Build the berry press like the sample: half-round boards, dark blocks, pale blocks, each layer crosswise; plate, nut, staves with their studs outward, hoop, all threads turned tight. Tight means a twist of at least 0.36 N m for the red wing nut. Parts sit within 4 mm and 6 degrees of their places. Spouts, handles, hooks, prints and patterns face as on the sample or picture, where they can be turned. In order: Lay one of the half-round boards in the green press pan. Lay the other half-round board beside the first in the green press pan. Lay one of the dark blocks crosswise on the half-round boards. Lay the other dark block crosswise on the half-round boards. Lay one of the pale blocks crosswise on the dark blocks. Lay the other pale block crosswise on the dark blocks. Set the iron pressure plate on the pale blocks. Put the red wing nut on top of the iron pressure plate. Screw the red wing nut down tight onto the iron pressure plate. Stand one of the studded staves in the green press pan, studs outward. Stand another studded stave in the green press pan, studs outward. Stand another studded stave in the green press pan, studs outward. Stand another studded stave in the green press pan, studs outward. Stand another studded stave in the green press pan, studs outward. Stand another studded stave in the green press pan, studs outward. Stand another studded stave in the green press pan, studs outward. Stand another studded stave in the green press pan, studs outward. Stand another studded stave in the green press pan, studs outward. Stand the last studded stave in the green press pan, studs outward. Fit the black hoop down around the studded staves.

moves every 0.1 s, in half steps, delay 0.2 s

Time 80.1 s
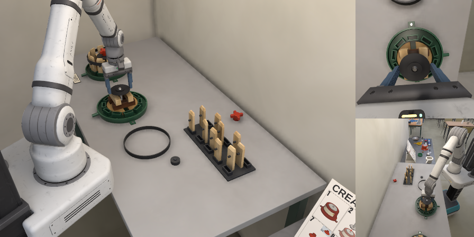C536 R436703570500600501410500456082e424576510

hold
hold
hold
R500500500
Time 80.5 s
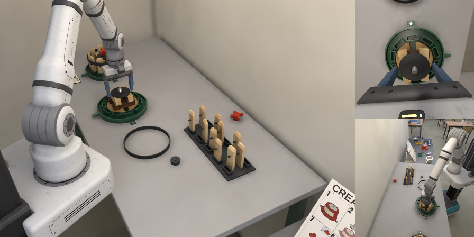C536 R436706570500600501410500456090e425577511

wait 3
R506466499
R517436496500498500460
R551432490501492498500
R585452483500488500500
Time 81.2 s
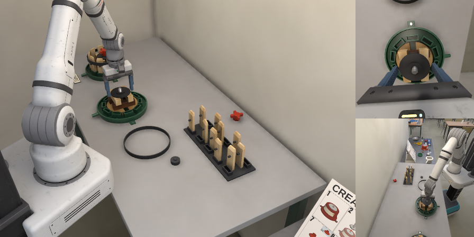C536 R436704570500600500410500456090e425576510

R610476481500486500500
R618492479500486500500
R618502476498484499500
R618506476498484499500
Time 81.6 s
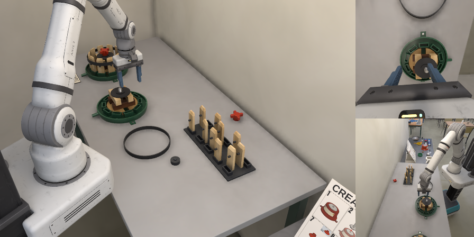C536 R451694567500600501414500450064e431571503

R620508477500484500500
R618508479500484500500
R617508478501484498500
R617508478501486498500
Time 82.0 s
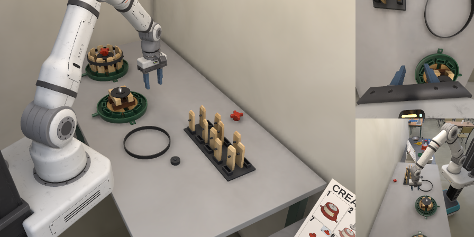C536 R476694562500600500420500440050e443574502

R618508476501486498500
R620508477498484499500
R617508478498484499500
R617508478500484500500
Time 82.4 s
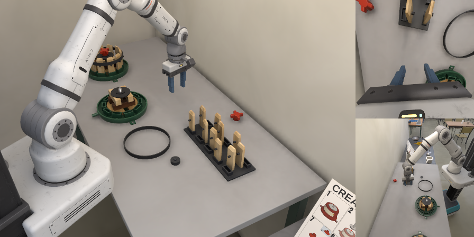C536 R497696559500600501426500433050e456580500

R618508476501486498500
R618510476501486498500
R617514478501484498500
R614524478500484500500
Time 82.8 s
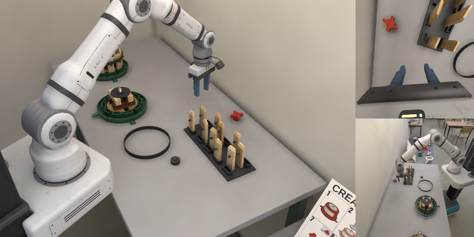C536 R521697554499600500434500425050e469589499

R607542479500486500500
R595558483498488499500
R565572487499492497500
R538572493501496498500
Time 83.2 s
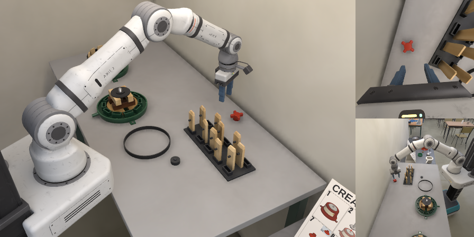C536 R547703549499600500443500418050e482604497

R514548497
R506518499
hold
hold
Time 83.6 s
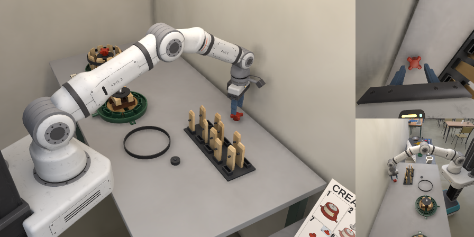C536 R557715547500600500447500415050e489618498

R500516500
R500532500
R500540500
R500530500
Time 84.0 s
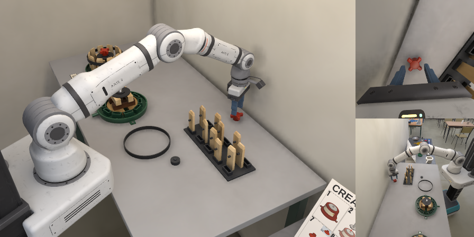C536 R557717547500600500446500416050e489619498

R498518499
hold
hold
R500498500500500500477
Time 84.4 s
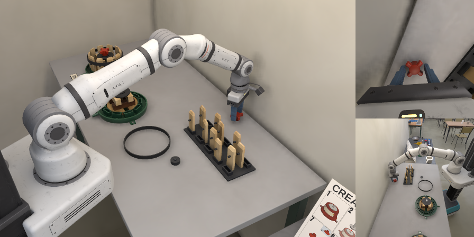C536 R557723547500600500446500416050e490623499

hold
hold
R500500500
hold
hold
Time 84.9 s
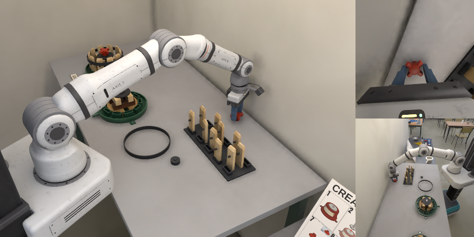C536 R557723547500600500446500416040e490623499

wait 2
R494478501
R482458502
R449450510
R414460516
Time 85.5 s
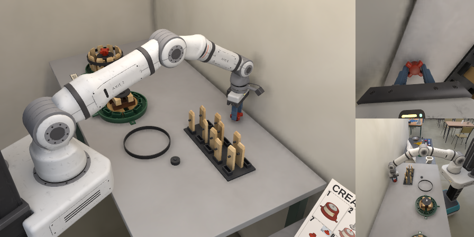C536 R557723547500600500446500416036e490622499

R393468521
R389472521
R390474519
R389474521500502500500
